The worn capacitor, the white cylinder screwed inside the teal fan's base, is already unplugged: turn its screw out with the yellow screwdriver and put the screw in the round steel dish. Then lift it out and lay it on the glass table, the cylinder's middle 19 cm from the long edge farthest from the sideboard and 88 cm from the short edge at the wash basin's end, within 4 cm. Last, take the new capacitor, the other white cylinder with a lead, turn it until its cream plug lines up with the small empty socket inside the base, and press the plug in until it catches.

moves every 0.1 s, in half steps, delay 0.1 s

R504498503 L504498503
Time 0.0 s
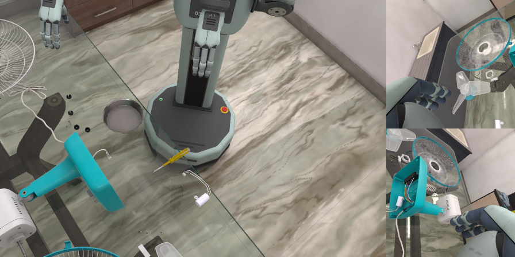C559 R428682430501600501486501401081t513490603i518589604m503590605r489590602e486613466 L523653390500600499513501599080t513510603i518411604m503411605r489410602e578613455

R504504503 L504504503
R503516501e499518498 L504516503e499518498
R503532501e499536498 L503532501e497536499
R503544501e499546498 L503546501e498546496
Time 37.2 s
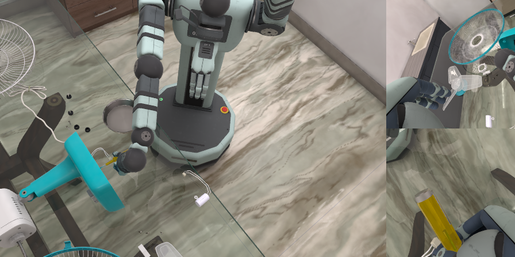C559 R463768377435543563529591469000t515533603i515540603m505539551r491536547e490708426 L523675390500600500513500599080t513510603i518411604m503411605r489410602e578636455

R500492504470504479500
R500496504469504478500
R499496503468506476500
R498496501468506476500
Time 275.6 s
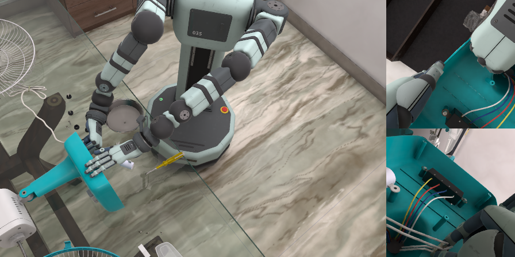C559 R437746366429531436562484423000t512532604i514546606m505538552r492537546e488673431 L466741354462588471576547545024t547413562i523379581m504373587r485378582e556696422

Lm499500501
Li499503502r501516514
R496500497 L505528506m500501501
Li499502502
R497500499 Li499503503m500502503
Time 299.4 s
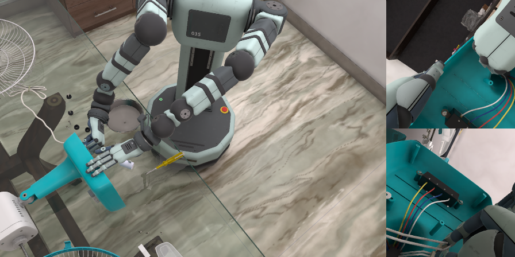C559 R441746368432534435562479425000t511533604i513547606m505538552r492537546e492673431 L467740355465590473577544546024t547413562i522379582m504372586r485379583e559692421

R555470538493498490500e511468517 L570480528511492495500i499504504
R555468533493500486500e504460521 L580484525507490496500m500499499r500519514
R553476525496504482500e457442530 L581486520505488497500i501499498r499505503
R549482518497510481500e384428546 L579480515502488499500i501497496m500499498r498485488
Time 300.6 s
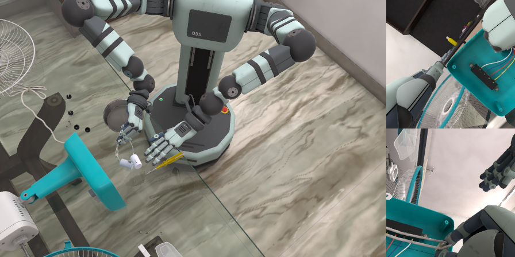C559 R471738375436548440544459420000t512533604i513547606m505538552r492537546e437679451 L508731364472592472568539562025t547413562i522380581m504371586r485378582e595667420

R554502491498508487500 L560492513500492500500
R570506488499510485500e525600470 L580492516500490500500e563490515
R587512486499512480500e551586454 L598494523500486500500e575490525
R594520487499512480500e570570447 L608496524499484498500e582490531
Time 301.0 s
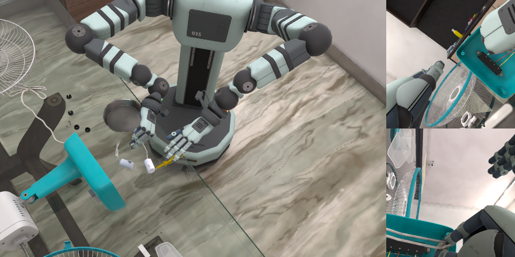C559 R483739373437555445534455417000t512533604i513547606m505538552r492537546e435705448 L522729367475592469564539566025t547413562i522380581m504371586r485378582e606663423

R592524488498512483500 L607498527499484498500e580494534
R589528487498512483500 L605498526501484497500e580498539
R584530485497512481500 L602498525502484499500
R582536486498514479500 L605498522500484500500
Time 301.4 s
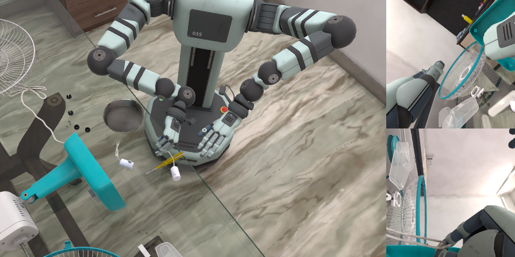C559 R503745370440563450519451415000t512533604i513546606m505538552r492537546e451718437 L545729372480592467556539573025t547413562i522380581m504371586r485378582e624661431

R579540488499516476500 L605500517499484498500
R568540489499516476500 L606502510499486498500
R552538492499516476500 L601504506499486498500
R535538494498516474500 L596504504499488498500
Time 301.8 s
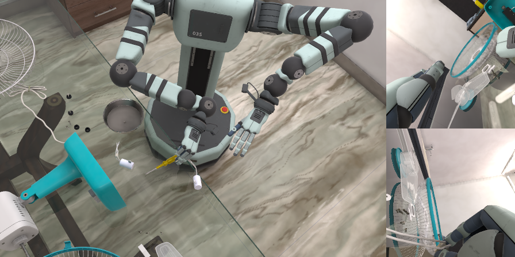C559 R518754367446572457501449414000t512533604i513547606m505538552r492537546e468724432 L567730375483592464547539579025t547413562i522380581m504371586r485378582e641665443

R518534496498518474500 L581502502501490497500e557546548
R506530499498518474500 L562502503502492499500e542542535
R500524500498518474500 L539500503500494500500
R496522502500518473500 L519500502
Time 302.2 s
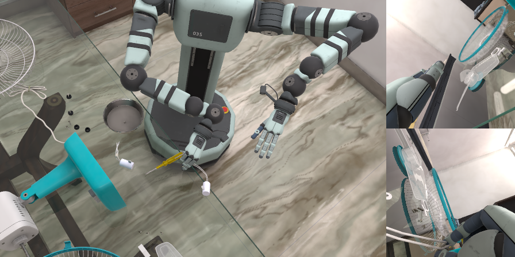C559 R523761366455581463480450416000t512533604i513547606m505538552r492537546e476729432 L584731375486592464542539582025t547413562i522380581m504371586r485378582e654675453

R496522502500518473500
R496520500498518474500
R494520501498518474500
R495520503498518474500
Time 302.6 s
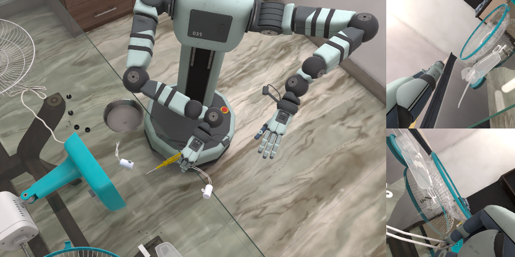C559 R523766366467589468459456420000t512533604i513547606m505538552r492537546e478734433 L585731375487592463541539582025t547413562i522380581m504371586r485378582e656676455

R495522503498518474500
R496520500498518474500
R496520502499516476500
R495516503499514480500
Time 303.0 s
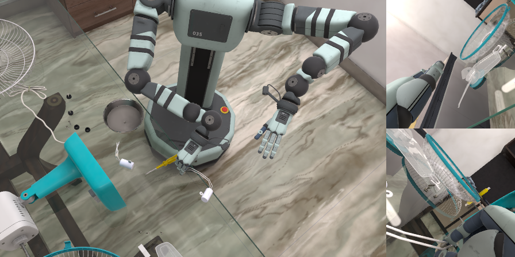C559 R523771366481594471441465427000t512533604i513547606m505538552r492537546e479738436 L585731375487592463541539582025t547413562i522380581m504371586r485378582e656676455

R495512503498512483500
R496512502499510485500
R496512502500510487500
R497510504500510487500
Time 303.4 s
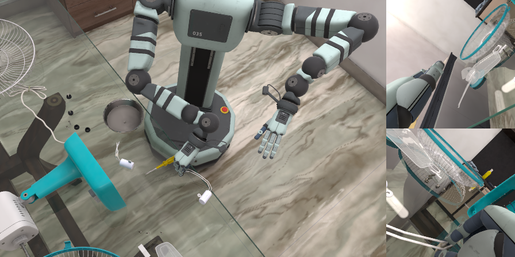C559 R522774366490595472431473433000t512533604i513547606m505538552r492537546e479741437 L585731375487592463541539582025t547413562i522380581m504371586r485378582e656676455

R497510504500510487500
R496510502498508487500
R498508501499506489500
R498504501499504494500
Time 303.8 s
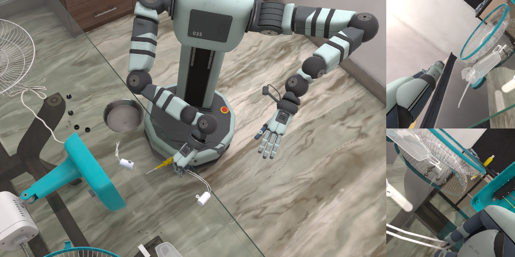C559 R522777366497596472425479437000t512533604i513547606m505538552r492537546e480744439 L585731375487592463541539582025t547413562i522380581m504371586r485378582e656676455

R499500503
hold
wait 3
R497496504 L496498502
R496494504 L495498503
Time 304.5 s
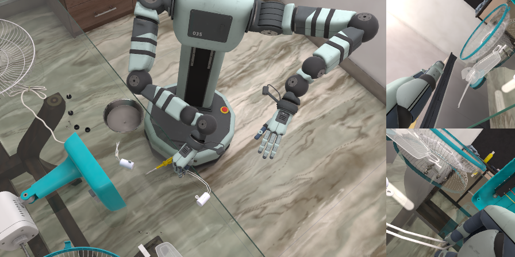C559 R522777366499596472424481438000t512533604i513547606m505538552r492537546e480744439 L585731375487592463541539582025t547413562i522380581m504371586r485378582e656676455

R496496504
hold
hold
hold
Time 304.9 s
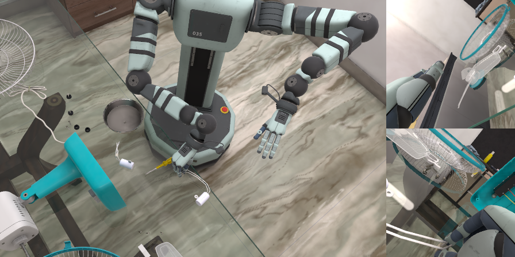C559 R522777366499596472424481438000t512533604i513547606m505538552r492537546e479744439 L584731375487592463541539582025t547413562i522380581m504371586r485378582e655676454

R499500503500502496500
R496504502499504489500
R496506502500504487500
R495506503500504487500
R497506504499502489500
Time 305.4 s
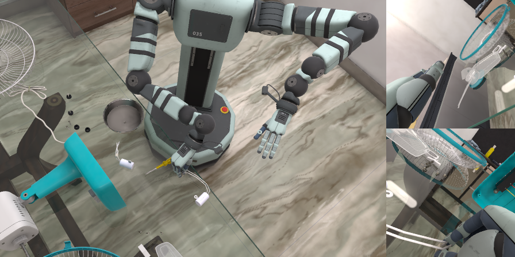C559 R522778366504596472421486440000t512533604i513547606m505538552r492537546e479746441 L585731375487592463541539582025t547413562i522380581m504371586r485378582e655676454

R499506503
R499498503500500500500
hold
hold
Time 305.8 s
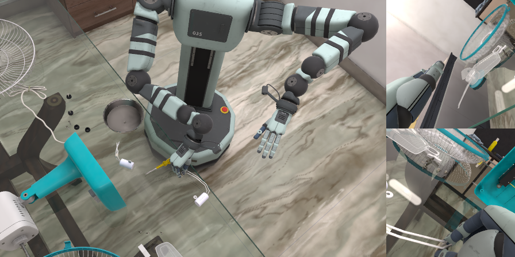C559 R522778367508596472420489441000t512533604i513547606m505538552r492537546e479747442 L584731375487592463541539582025t547413562i522380581m504371586r485378582e655676454

hold
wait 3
Rt505522490i505477488
Rt505519492i504480490
Rt504516494i503482492
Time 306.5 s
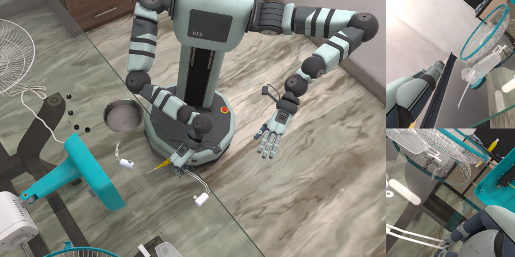C559 R522778366508596472420489441000t512533604i513547606m505538552r492537546e479747442 L585731375487592463541539582025t547413562i522380581m504371586r485378582e655676454

Rt504515494i503483493
Rt504514495i502485494
Rt503513495
Rt503512496i500485494
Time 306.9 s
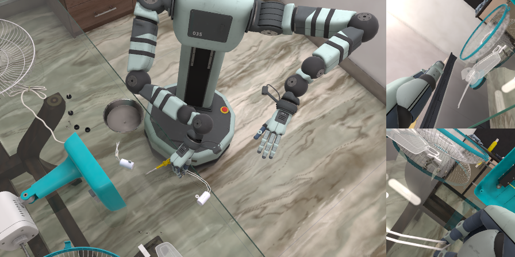C559 R522778366507596472420489441000t513532604i515547606m505538552r492537546e479747442 L585731375487592463541539582025t547413562i522380581m504371586r485378582e655676454

R498500501i501486495
Rt503512496i502487495
R498502501t502509497i502490496
R499504503t500503499i500497499
Rt500499500i500501500
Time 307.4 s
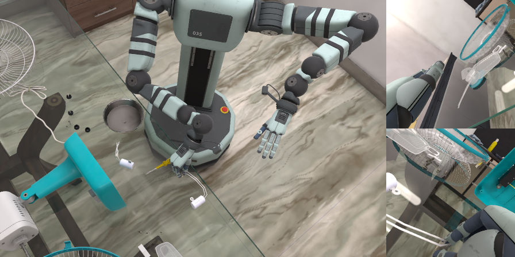C559 R522778366508596472420489441000t513532604i513548606m505538552r492537546e479747442 L585731375487592463541539582025t547413562i522380581m504371586r485378582e655676454

hold
Rt500498500
Rt500497500i500500499
hold
Rt499493501i499504499m500500501r500500501
R498500501i499503499m500499502r500499503
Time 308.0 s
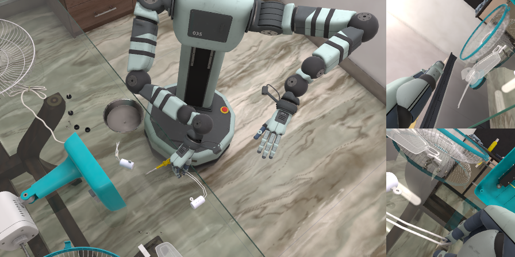C559 R522778366508596472420489441000t513532603i513550606m505538552r492537546e479747442 L585731375487592463541539582025t547413562i522380581m504371586r485378582e655676454

R498498501t499488501i499505499m500499504r500498505
R499494503t499486501i500504500m500498504r500498505
R499494503t499487501m500500506r500499505
R499494503t499491501m500500504r500499504
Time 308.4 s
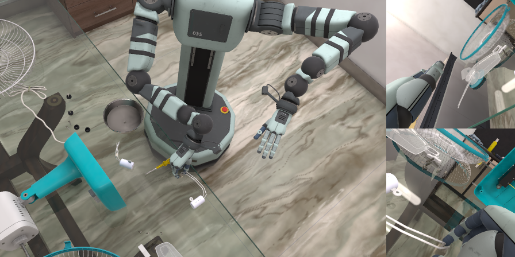C559 R522778366508596472420489441010t513523604i513555605m505536556r492535551e479747442 L585731375487592463541539582025t547413562i522380581m504371586r485378582e655676454

Rt500499500m500501503
Rt501505500m500500502
Rt501507500r500500501
Rm500500502
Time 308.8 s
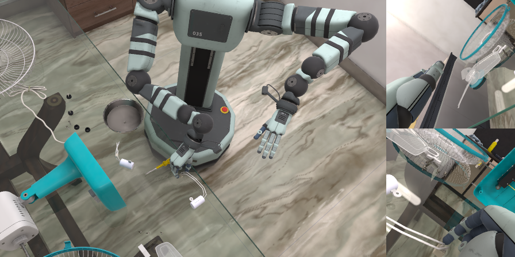C559 R522777366508596472420489441018t512516605i513557605m506537560r492534555e479747441 L585731375487592463541539582025t547413562i522380581m504371586r485378582e655676454

hold
hold
R498500501500506500500t500501500i500499500
R497500499501514502500t500502500i500498500
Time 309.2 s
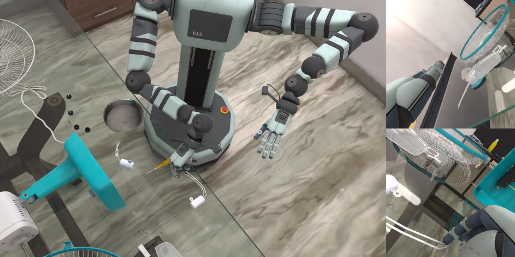C559 R522777366507596472420489441012t513522605i513557605m506536562r492534555e479747441 L585731375487592463541539582025t547413562i522380581m504371586r485378582e655676454

R499500498504516503500t500507498i501494498m500500499r500500499
R500500500504514503500t500503500i500498500m499500500r500500501
R498498501501510502500t500501500r500500501
Rt500503499i500497500m500500499r500500499
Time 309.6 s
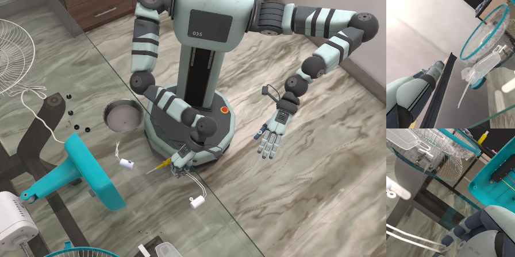C559 R522778366503596473414488450006t513527604i513553605m505536562r492534556e482745440 L585731375487592463541539582025t547413562i522380581m504371586r485378582e655676454

Rt499500500i499500500m500500501r500500499
Rt500501500i500499500
Rt500505499i500496499m500500499r500500499
Rt500499500i500501500m500501500r500500501
Rt500498501i500501501r500500501
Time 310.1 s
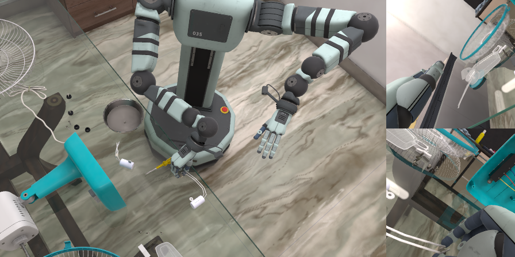C559 R521777366502596473414488450002t513529604i513551604m505536562r492534555e483745439 L585731375487592463541539582025t547413562i522380581m504371586r485378582e655676454

Rm500500501
Rt500499501
Rt500504500i500496500
Rt500506500i500494500
Rt500506500i501494500
Rt500505500i501493500
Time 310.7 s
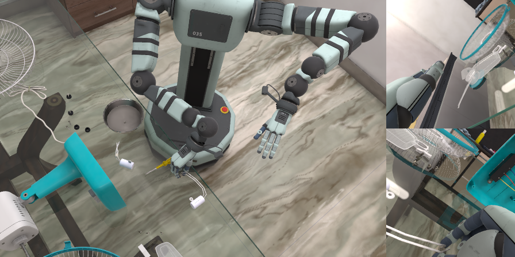C559 R521778366502596473414488450001t513529605i513550606m505537562r492534556e483745439 L585731375487592463541539582025t547413562i522380581m504371586r485378582e655676454

Rt500504498i501495498
Rt501508497i502490496m500500498r500500498
Rt501513495i502486494m500500497
Rr500500497
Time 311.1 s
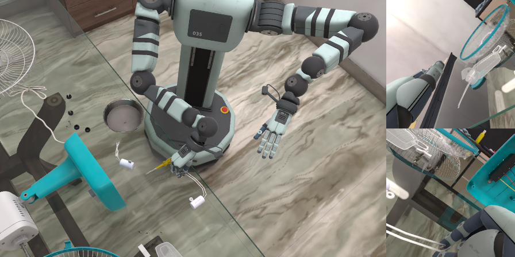C559 R521777366502596473414488450000t513531605i514548606m505537562r492534555e483745439 L585731375487592463541539582025t547413562i522380581m504371586r485378582e655676454

Rt502513495m500500497
Rr500500498
Rt502509497i502491497m500500497r500500498
Rt501505498i501494498r500500498
Rt501506498m500500497r500500498
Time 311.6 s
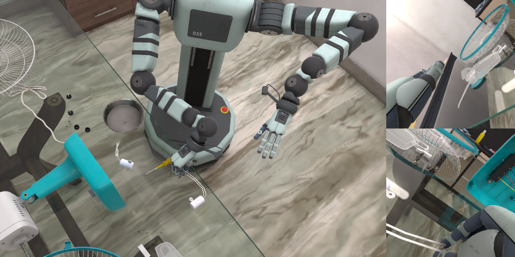C559 R521778366502596473414488450000t513532604i513547606m505537558r492534552e483745439 L585731375487592463541539582025t547413562i522380581m504371586r485378582e655676454

Rr500501498
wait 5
Rt502510497i502490497r500501500
Rt502511496i502490496m500501499r500501499
hold
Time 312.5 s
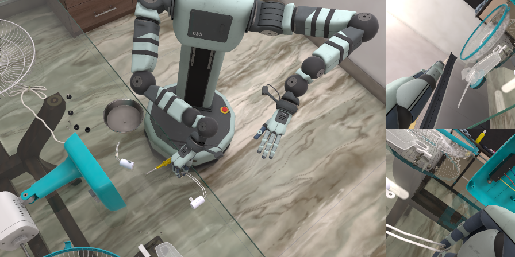C559 R521778366502596473414488450000t513531604i514547606m505537555r492535549e483745439 L585731375487592463541539582025t547413562i522380581m504371586r485378582e655676454

Ri501490496m500501498r500501498
Rt501510497
Ri501489496
Rt502512496i502488495
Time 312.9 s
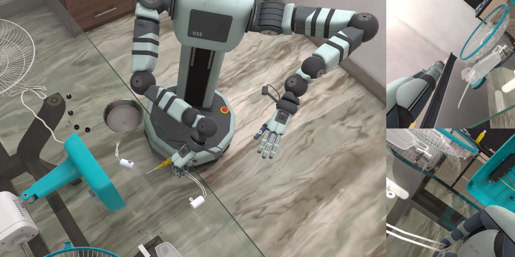C559 R521778366502596473414488450000t513532604i514547605m505538553r492536547e483745439 L585731375487592463541539582025t547413562i522380581m504371586r485378582e655676454

Rt503515494i503485494
hold
Rt502515494
Ri501484494
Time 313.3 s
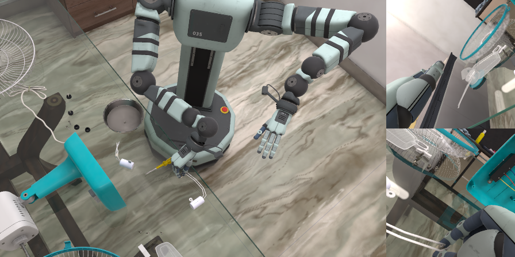C559 R521778366502596473414488450000t514532604i516547606m505538553r492536547e483745439 L585731375487592463541539582025t547413562i522380581m504371586r485378582e655676454

hold
hold
Rt502517493i499481491
Rt503520492i500479489
